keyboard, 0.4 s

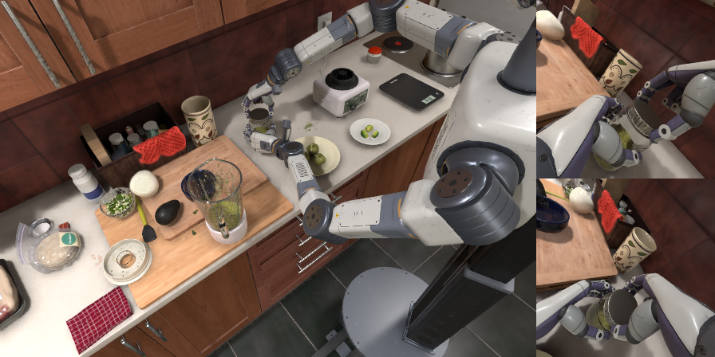R -79 751 930, 1 100 0, -98 1 20, 63, tips 16 11 125, 24 89 126, 6 88 125, -10 40 61, -21 39 55. L -82 805 922, -5 26 97, 100 0 5, 74, tips 15 -3 125, 21 -92 126, 5 -92 125, -12 -92 122, -27 -89 109. Base. Camera 882, -5 77 64, 100 7 0

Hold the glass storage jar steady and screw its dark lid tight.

R> f2 s1 e8 x14 ring 0 1 -3 little -1 1 -3 L> x15
